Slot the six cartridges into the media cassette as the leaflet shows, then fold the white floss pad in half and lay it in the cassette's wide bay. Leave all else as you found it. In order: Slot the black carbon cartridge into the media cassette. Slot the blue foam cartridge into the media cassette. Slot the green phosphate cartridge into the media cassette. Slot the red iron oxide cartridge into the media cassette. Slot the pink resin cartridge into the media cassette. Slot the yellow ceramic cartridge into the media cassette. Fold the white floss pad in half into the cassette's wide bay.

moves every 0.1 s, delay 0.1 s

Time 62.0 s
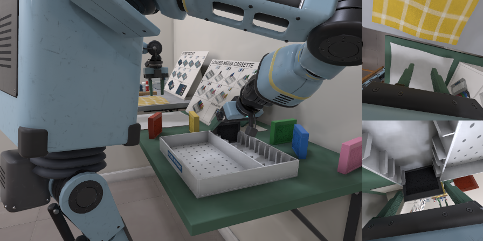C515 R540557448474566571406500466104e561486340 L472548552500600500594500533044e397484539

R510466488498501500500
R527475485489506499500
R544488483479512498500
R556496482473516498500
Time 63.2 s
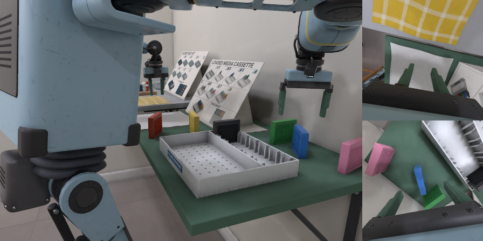C515 R592545426499600502402499518104e567472354 L472548552500600500594500533044e397484539

R501506500
hold
hold
R500501500
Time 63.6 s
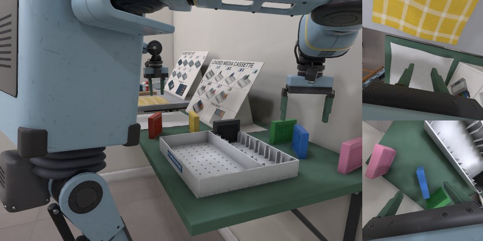C515 R593548425500600500402500519104e567473355 L472548552500600500594500533044e397484539

hold
R500501500500500500460
R499507501500500500460
R499515502500500500460
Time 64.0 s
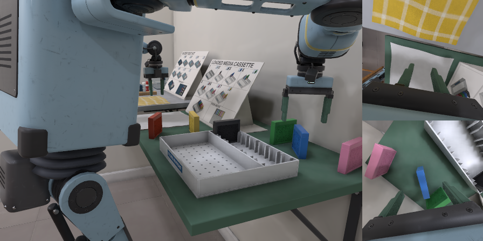C515 R593548425500600500402500519092e567473355 L472548552500600500594500533044e397484539

R499522502500500500460
R500525501
R500522500
R500517500
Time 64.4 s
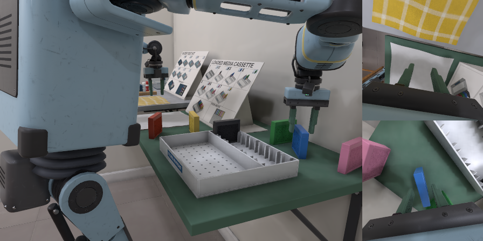C515 R592558426500600500402500519044e567477358 L472548552500600500594500533044e397484539

R500509500
hold
hold
R500500500500500500460
R500500500500500500460
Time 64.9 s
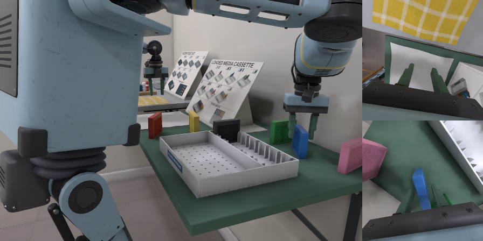C515 R592561426500600500402500519044e567479359 L472548552500600500594500533044e397484539

R500500500500500500460
hold
hold
hold
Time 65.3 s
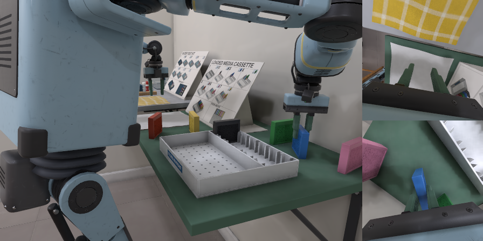C515 R592561426500600500402500519019e567479359 L472548552500600500594500533044e397484539

R500498500
R500491500
R500480500
R500466500
R498456500500499500500
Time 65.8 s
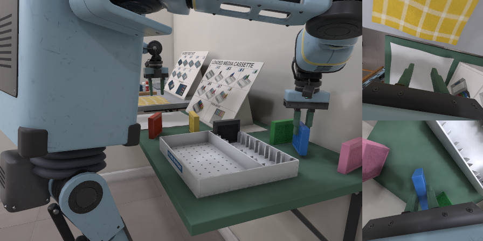C515 R592557426500600500402500519019e567477357 L472548552500600500594500533044e397484539

R493453501500495500500
R488458501499490500500e501481494
R482473504499479500500
R478488505500468500500
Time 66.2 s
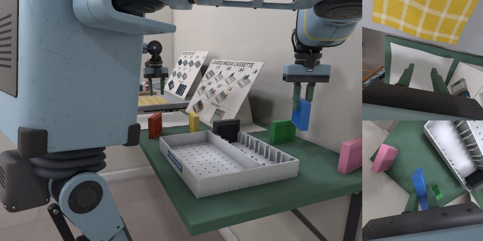C515 R590538426500600500401500511019e567469354 L472548552500600500594500533044e397484539

R474496505500464500500
R472499505500463500500
R471501506500463500500
R470501506500463500500
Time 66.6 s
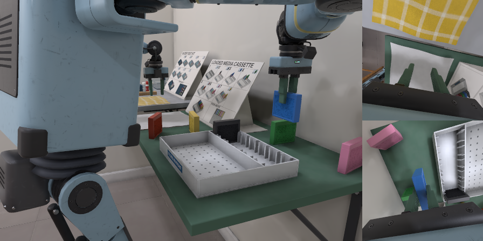C515 R579535429500600500408500460019e567468353 L472548552500600500594500533044e397484539

R470501506500463500500e501497506
R471501506500463500500
R471501506500464500500
R470501506500464500500
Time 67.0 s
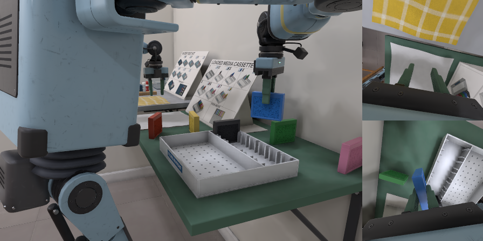C515 R565535432501600500445500417019e568468356 L472548552500600500594500533044e397484539

R470501506500463500500
R471501506500463501500
R472501505500465501500e500498514
R474502505500469500500
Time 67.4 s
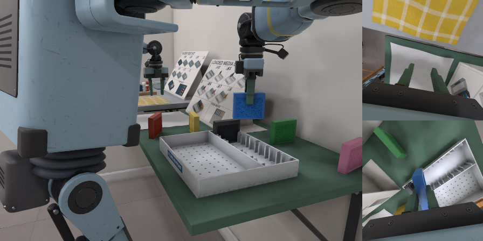C515 R552535435500600500498500400019e568469360 L472548552500600500594500533044e397484539

R482504504500478500500
R491508502500488500500
R498507500
R500504500
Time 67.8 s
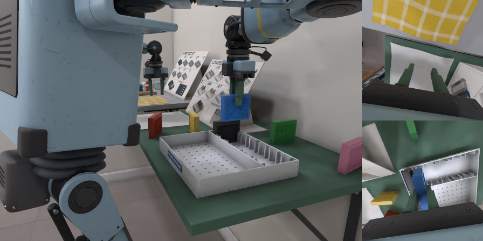C515 R544537437500600500533500405019e568469365 L472548552500600500594500533044e397484539

R500501500500500500500
hold
hold
R500509500
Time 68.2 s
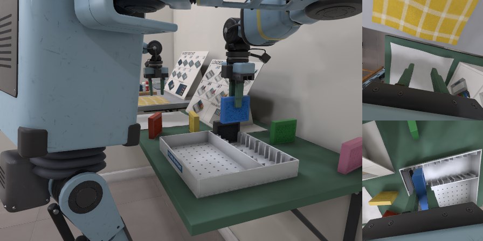C515 R544538437500600500534500406019e568470365 L472548552500600500594500533044e397484539

R500518501
R499523501500499500500
R499523501
R500519500
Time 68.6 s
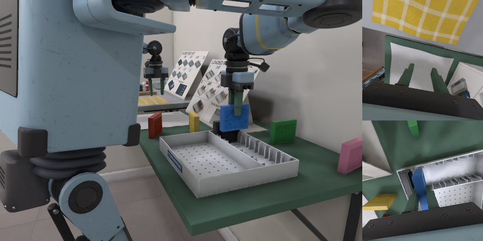C515 R544546437500600500534500406019e568473366 L472548552500600500594500533044e397484539

R500514500
R500513500
R500516500
R500518500
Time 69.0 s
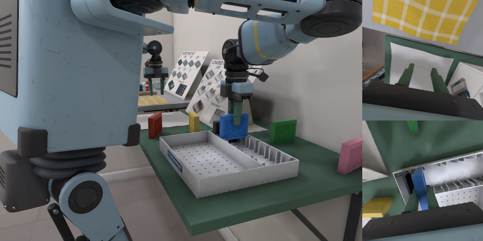C515 R544553437500600500534500406019e568476367 L472548552500600500594500533044e397484539

R500517501
R500513501
R500508500
R500504499
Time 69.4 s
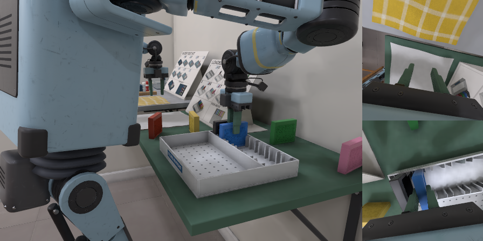C515 R544560437500600500535500406019e567480368 L472548552500600500594500533044e397484539

hold
hold
R500501499500500500525
R500499499
R500493500
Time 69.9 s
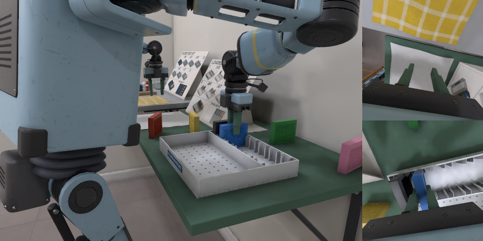C515 R544560437500600500535500406023e567480368 L472548552500600500594500533044e397484539

R501483500e502489499
R502470500e503482497
R506462502
R523468507
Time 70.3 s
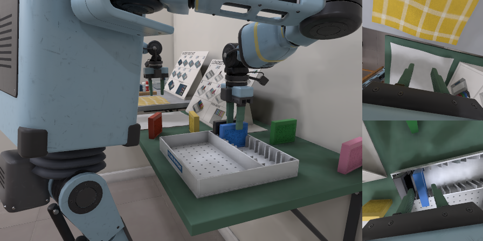C515 R544553437500600500534500406044e568476367 L472548552500600500594500533044e397484539

R541479512
R551490515
R554497517500499500500
R554500517
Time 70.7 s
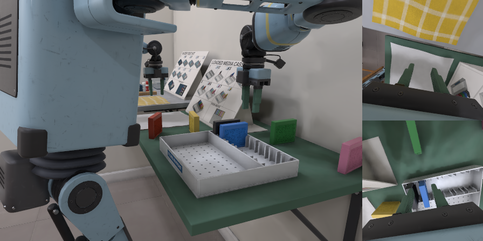C515 R560543441500600500534500406044e568471366 L472548552500600500594500533044e397484539

R553500516
R547502514
R538505511
R523510507
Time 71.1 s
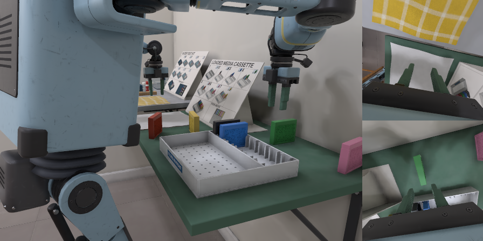C515 R583543448500600500535500406044e568472374 L472548552500600500594500533044e397484539

R509513503
R501510501
R500505500
R500502500500499500500e500497500
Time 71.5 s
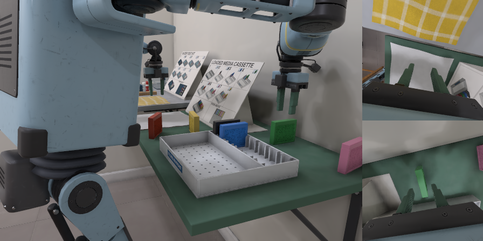C515 R589547449500600500535500406044e567474378 L472548552500600500594500533044e397484539

hold
hold
hold
R500508500
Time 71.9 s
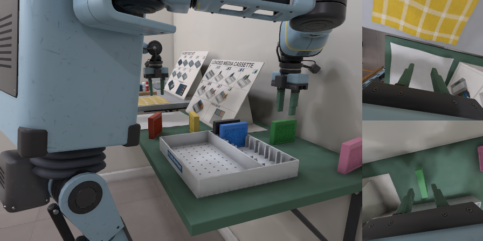C515 R589548449500600500536500407044e568474378 L472548552500600500594500533044e397484539

R500516500
R500523500
R500525500
R500523500
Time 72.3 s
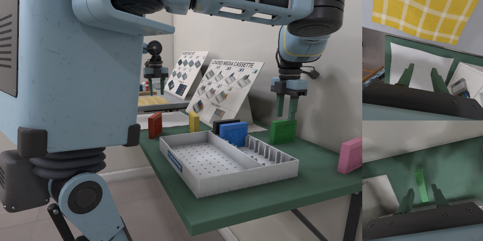C515 R589554449500600499536500407044e567477379 L472548552500600500594500533044e397484539

R500517500
R500508501
R500503500
hold
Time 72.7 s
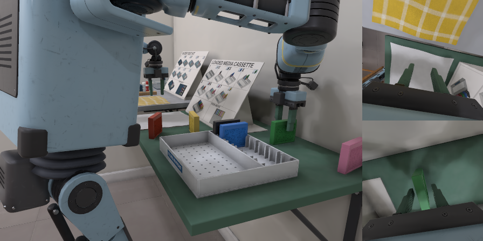C515 R589561449500600499536500407044e566480381 L472548552500600500594500533044e397484539

hold
R500500500501500500460
R500499500501500500460
R500500500500500500460
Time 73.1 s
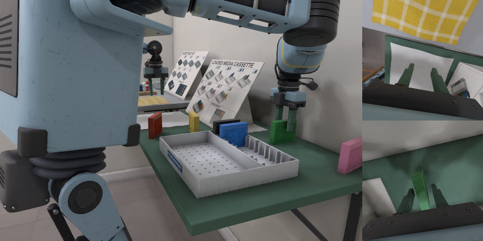C515 R589561449500600500536500407036e566481380 L472548552500600500594500533044e397484539

R500500500500500500471
R500500500
hold
R500498500
R500490500
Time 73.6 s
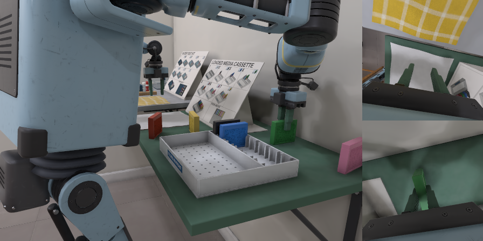C515 R589561449500600500536500407019e566481380 L472548552500600500594500533044e397484539

R500480500
R500466500
R498454499
R489450493
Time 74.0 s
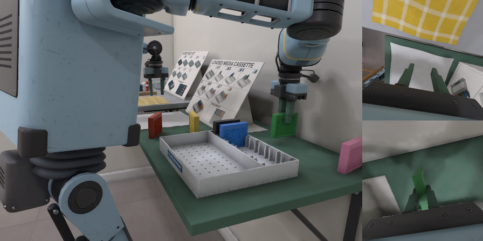C515 R589552449500600501536500407019e567476378 L472548552500600500594500533044e397484539

R478456486
R463474478499500500500e502484472
R452492471
R447501468499501501500
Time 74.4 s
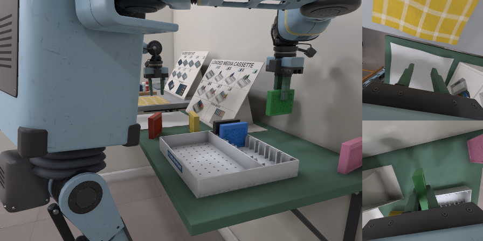C515 R580535444501600500536500407019e569468368 L472548552500600500594500533044e397484539

R447503468
R451503471
R457503474
R469506482
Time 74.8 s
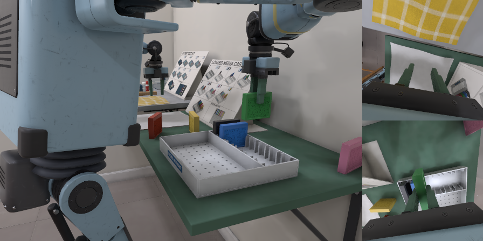C515 R557535431501600500535500406019e568468356 L472548552500600500594500533044e397484539

R483509491500501500500e500501496
R493508497
R498505499
hold
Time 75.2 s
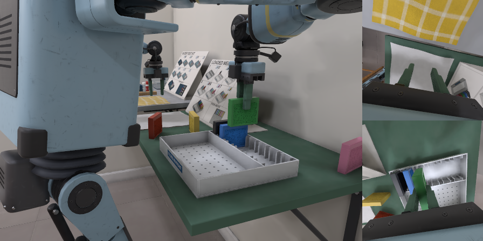C515 R548538426500600500534500406019e567469353 L472548552500600500594500533044e397484539

hold
hold
R501509500
R501518500
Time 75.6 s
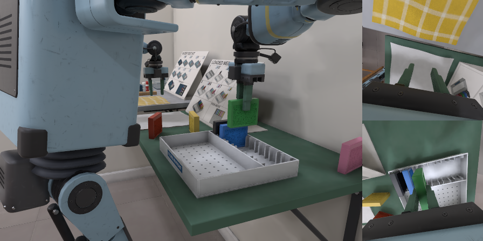C515 R548538426500600500534500406019e567469353 L472548552500600500594500533044e397484539

R500523500
R500523500
R500518500
R500513500
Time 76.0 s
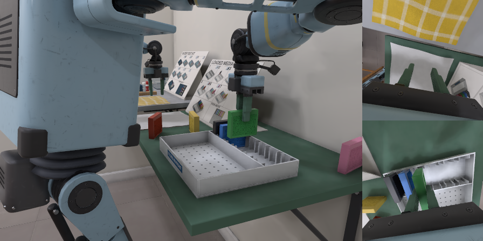C515 R548547426500600500534500406019e567473354 L472548552500600500594500533044e397484539

R500514501
R500516500
R500518500
R500518500
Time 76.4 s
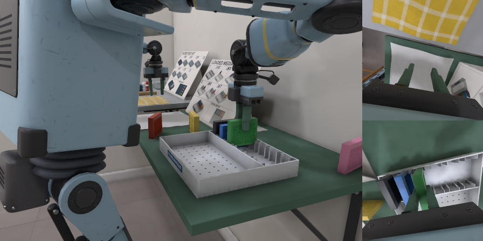C515 R548554426500600500534500406019e567476355 L472548552500600500594500533044e397484539

R500513500
R500508500
hold
hold
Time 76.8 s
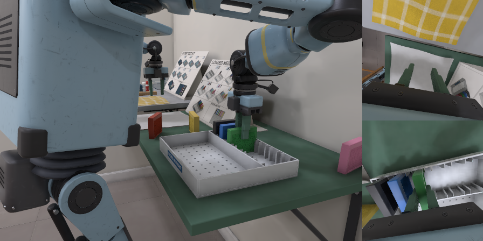C515 R548560426500600500535500406019e567479356 L472548552500600500594500533044e397484539

hold
hold
R500501500500500500525
R500499500
R500492500
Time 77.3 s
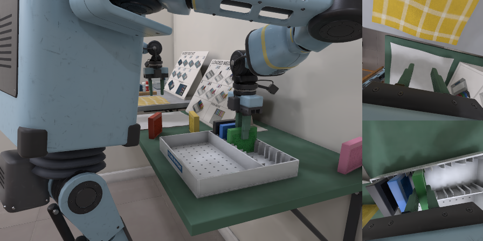C515 R548560426500600500534500406022e567479356 L472548552500600500594500533044e397484539

R500481500e501488498
R496467502
R489459506500498500500
R473469516500490500500
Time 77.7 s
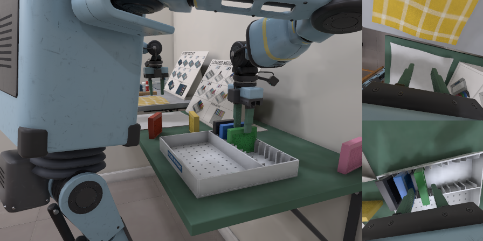C515 R547552426500600500534500406044e567474355 L472547552500600500594500533044e397484539

R457484527499481500500
R448495532499478500500
R447499533500479500500e495503560
R447500532500479500500e490502561
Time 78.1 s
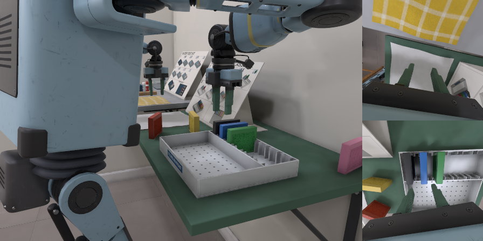C515 R531543437500600500555500417044e568473371 L472548552500600500594500533044e397484539

R448500532500479500500e484503561
R447501532500480501500e479505560
R447500532500480501500
R448500532500479500500
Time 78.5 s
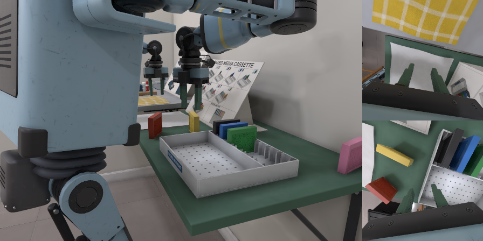C515 R507543452500600500579500438044e562474399 L472548552500600500594500533044e397484539

R448499532501479500500
R451500529501481501500
R458503525500484501500
R474509516500490500500
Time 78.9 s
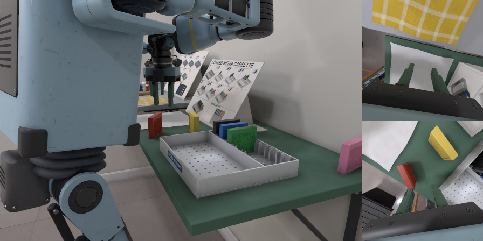C515 R485543466500600500594500466044e547476422 L472548552500600500594500533044e397484539

R489513507501496500500
R498511502
R501506500
R501502500500500500500
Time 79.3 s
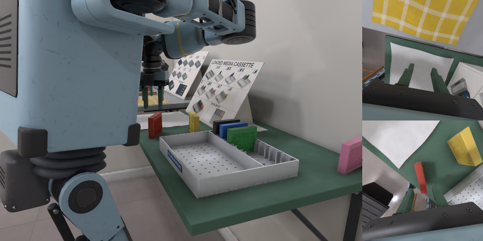C515 R478547470500600500597500475044e540479428 L472548552500600500594500533044e397484539

hold
hold
R502506506500501500500
R503513511500502500500
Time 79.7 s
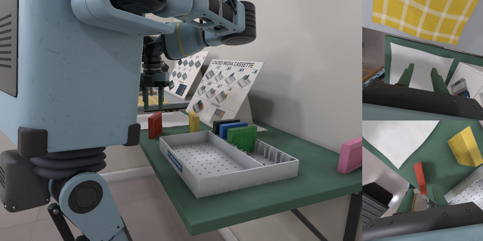C515 R478548470500600500597500475044e540479428 L472548552500600500594500533044e397484539

R502521509
R501526504
R500524501
R500518500
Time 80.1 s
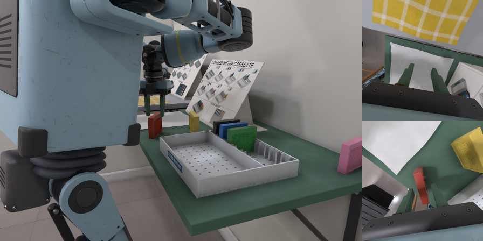C515 R479556474500600500596500473044e538484429 L472548552500600500594500533044e397484539

R500510500
hold
hold
hold
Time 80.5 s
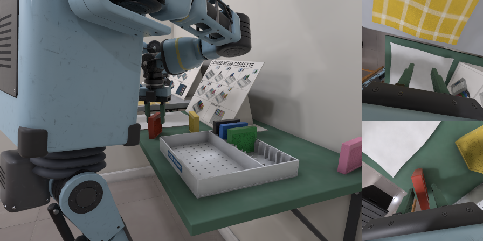C515 R479561474500600500596500473044e538486428 L472548552500600500594500533044e397484539

R500500500500501500460
R500500500500500500460
R500500500500500500460
hold
hold
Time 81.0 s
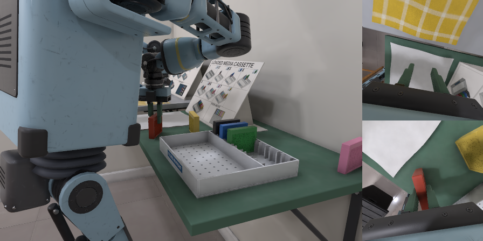C515 R479561474500600500596500473020e538486428 L472548552500600500594500533044e397484539

hold
R500495500
R500487500
R500475500
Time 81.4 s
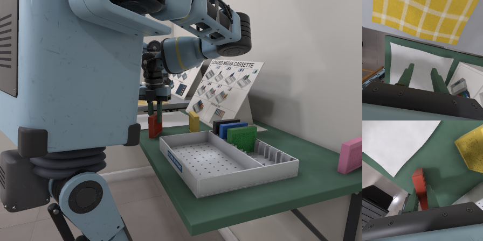C515 R479560474500600500596500473020e538486428 L472548552500600500594500533044e397484539

R500462500
R504454497500501500500
R510451492500503500500
R521461483500507500500
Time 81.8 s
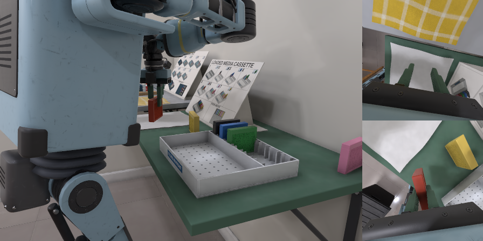C515 R480542473500600500596500471020e541477428 L472548552500600500594500533044e397484539

R535480472499513500500
R544495465499516500500
R547500464500517500500
R547501464500517500500
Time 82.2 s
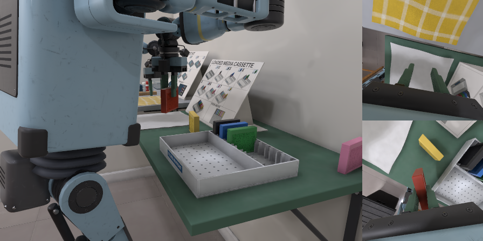C515 R496534460500600500588500453020e553471415 L472548552500600500594500533044e397484539

R546501464499517500500
R545501464499517500500
R545501464500517500500
R546501464500517500500e512494438
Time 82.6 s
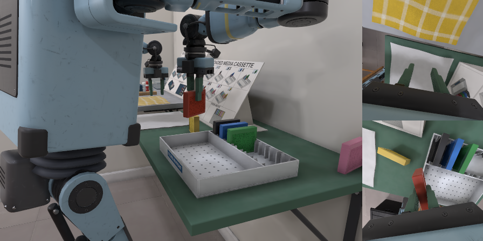C515 R516535444500600500573501432020e565471389 L472548552500600500594500533044e397484539

R546500464499517500500
R546500464499517500500
R546500465500517499500
R543501467500515499500
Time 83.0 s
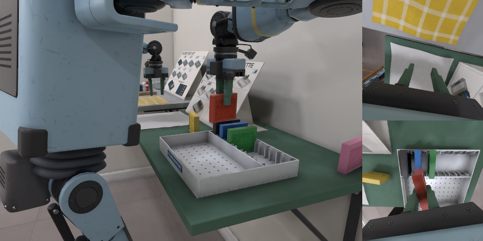C515 R536535427499600500552500415020e568469361 L472548552500600500594500533044e397484539

R538501470500513500500
R529503478499511500500
R517506487499507500500
R507508495
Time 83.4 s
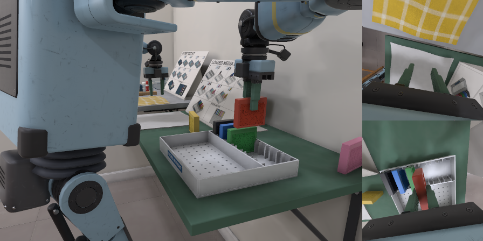C515 R551536415500600500536500407020e564469341 L472548552500600500594500533044e397484539

R502506499500501499500
hold
hold
hold
